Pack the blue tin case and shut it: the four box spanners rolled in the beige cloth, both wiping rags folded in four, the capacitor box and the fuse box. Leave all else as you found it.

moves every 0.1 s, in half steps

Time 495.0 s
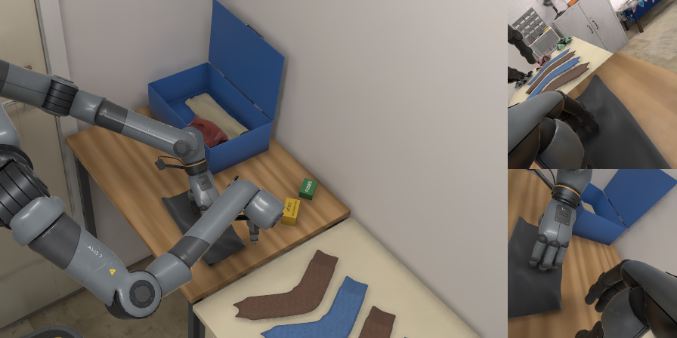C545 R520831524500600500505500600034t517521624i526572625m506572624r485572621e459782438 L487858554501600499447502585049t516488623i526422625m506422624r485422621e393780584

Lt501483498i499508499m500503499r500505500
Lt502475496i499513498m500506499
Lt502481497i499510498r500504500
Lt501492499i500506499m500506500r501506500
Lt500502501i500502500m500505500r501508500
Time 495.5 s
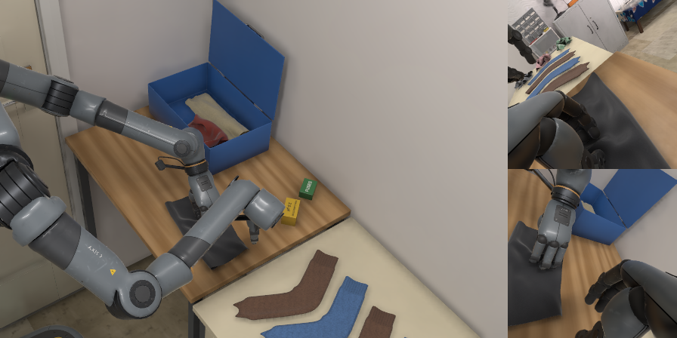C545 R521831524500600500505500600034t517521624i526572625m506572624r485572621e459782438 L487858554501600498447502585019t518466621i525434623m506427624r485428621e393780584

Lt499505502i500500501m500503500
Lt499505501r500505500
Lt499504501m500501500
Lt499504501m500501501r500502500
Lt500504501
Li500499501r500501500
Li500500501r500501500
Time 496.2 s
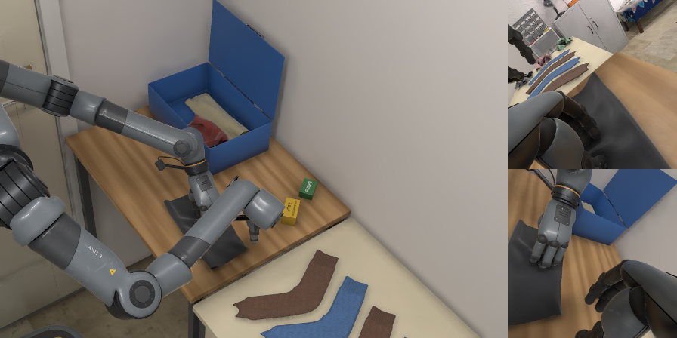C545 R521831524500600500505500600034t517521624i526572625m506572624r485572621e459782438 L487858554501600498447502585024t517473623i525433625m506431625r486437621e393780584

hold
L500498502m500501500r500501500
L498488502
L500480500
L500476498502500500500t499506501i501493500m500495500r499491500e497490516
L500480498t500510501i501489500m500491500r499485500
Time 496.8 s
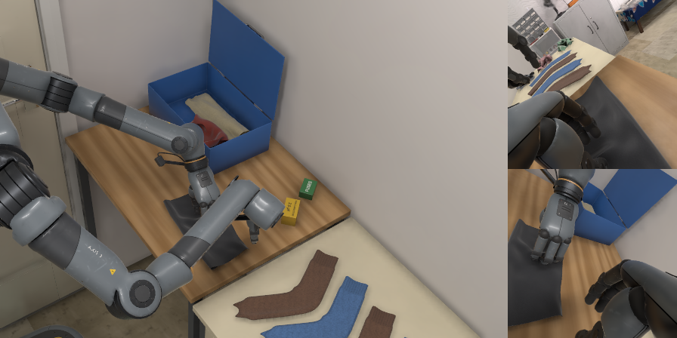C545 R521831524500600500505500600034t517521624i526572625m506572624r485572621e459782438 L487854554501600499447501585030t517477623i526431625m506429625r486433621e392779586

hold
Lm500495500
Lt500502500
hold
Lt500503500i500497500m500497500r500497500
L500500498t500509500i501491500m500491500r499491500
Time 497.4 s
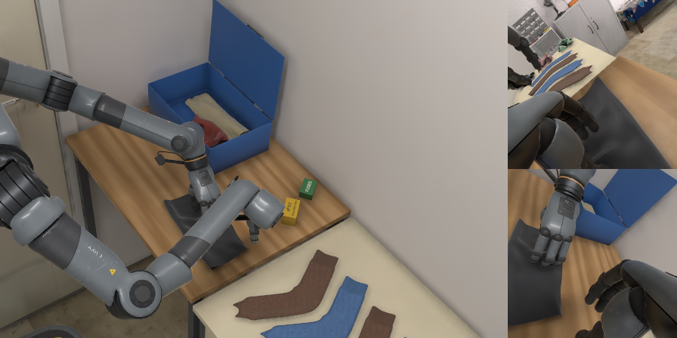C545 R521831524500600500505500600034t517521624i526572625m506572624r485572621e459782438 L487853554501600499447501585047t517485624i526422625m506421625r485421621e392779587

Lt500514500i501486500m500486500r499486500
L503500496t500517500i502483500m500483500r499484500
L503500496t500517500i502483500m500482500r498483500
L501498496t500516498i501488500m500484500r499487500
L501498496i501494499r499492499
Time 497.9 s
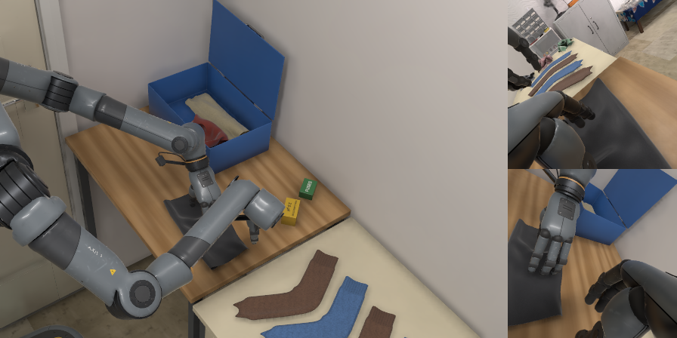C545 R521831524500600500505500600034t517521624i526572625m506572624r485572621e459782438 L487853553501600499447501585096t517509623i529397625m506396625r482398622e392779586

L503500496i500496498r499494499
L503500496
L503500496
Lt500501500
L501500496
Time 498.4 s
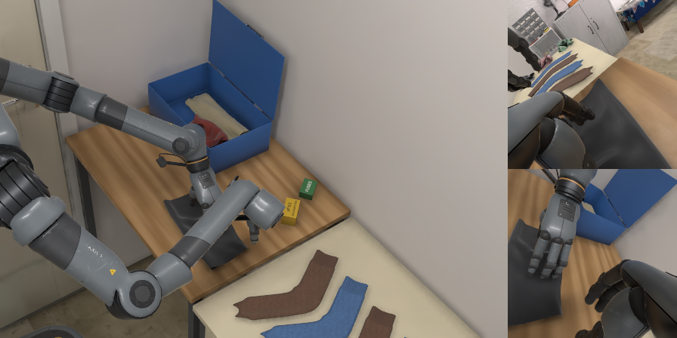C545 R521831524500600500505500600034t517521624i526572625m506572624r485572621e459782438 L488853553501600499447501585096t517512622i529398625m506394625r482393621e393779585

L503500496
L503500496
L503500496
L503500496
L501498496
